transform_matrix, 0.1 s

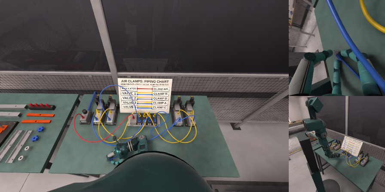R 209 267 21, -44 64 -63, 35 -52 -78, 26, tips 0 -22 152, 18 11 153, -18 11 153. Base. Head 13 51. Camera 104 17 869, 61 14 -78, 22 -97 0
matrix: 0.827 0.353 -0.439 0.209 0.563 -0.523 0.640 0.267 -0.004 -0.776 -0.631 0.021; gripper: 0.026; thumb: 0.000 -0.022 0.152; index: 0.018 0.011 0.153; middle: -0.018 0.011 0.153
base: 0.000 0.000 0.000
head: 0.225 0.889

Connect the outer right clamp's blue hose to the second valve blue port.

matrix: 0.827 0.353 -0.438 0.209 0.562 -0.524 0.640 0.266 -0.004 -0.775 -0.632 0.018; index: 0.019 0.010 0.153; middle: -0.019 0.011 0.153
head: 0.227 0.889
